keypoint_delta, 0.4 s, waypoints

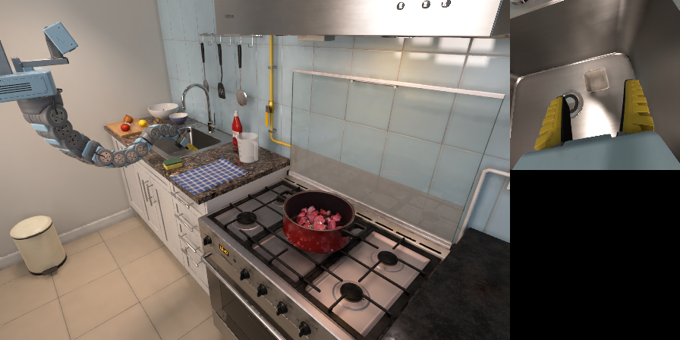R -439 757 1820, 48 76 44, 68 0 -74, 86. Base. Camera 1621, -1 45 89, 100 3 0

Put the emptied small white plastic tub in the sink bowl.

R458426463503501496496501502 B500500500
